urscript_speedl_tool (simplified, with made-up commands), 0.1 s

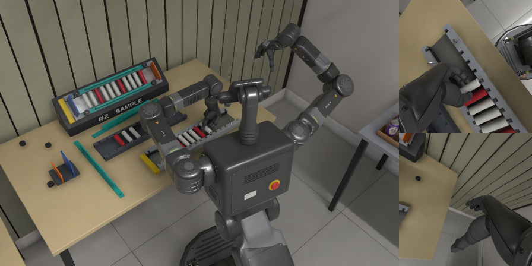R 331 993 1441, 0 100 0, -46 0 89, 96, tips 15 -12 123, 21 106 124, 4 106 125, -13 107 122, -28 104 102. L 70 1214 1236, -47 79 -39, -61 -62 -50, 14, tips 15 -33 124, 24 -62 125, 6 -62 125, -10 -42 56, -22 -42 51. Base. Camera 1260, 2 71 70, 100 -3 0

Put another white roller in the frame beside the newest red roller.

right: speedl(in_tool([0.000, 0.000, 0.000, 0.00, 0.00, 0.00]), a=5)
right: rq_move(0)
right: set_thumb([0.000, 0.000, 0.000])
right: set_index([0.000, 0.000, 0.000])
right: set_middle([0.000, 0.000, 0.000])
right: set_ring([0.000, 0.000, 0.000])
right: set_little([0.000, 0.000, 0.000])
left: speedl(in_tool([-0.002, -0.016, 0.030, 0.00, 0.00, 0.00]), a=5)
left: rq_move(255)
left: set_thumb([0.000, 0.000, 0.000])
left: set_index([0.000, 0.000, 0.000])
left: set_middle([0.000, 0.000, 0.000])
left: set_ring([0.000, 0.000, 0.000])
left: set_little([0.000, 0.000, 0.000])
set_base([0.000, 0.000, 0.00])
